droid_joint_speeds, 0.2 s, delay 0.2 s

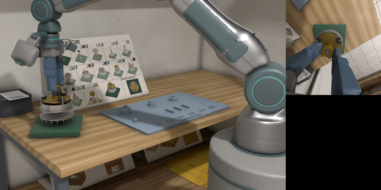R joints -32 41 68 0 71 -5, 599 350 157, -1 0 -100, -59 80 0, 34. Torso joints 107. Base. Camera -422 889 460, 71 -65 -28, -68 -74 1

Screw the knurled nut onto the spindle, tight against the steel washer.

[0.04, 0.08, -0.14, 0.03, 0.07, 2.21, 0.99, 0.000, 0.000, 0.000, 0.00]
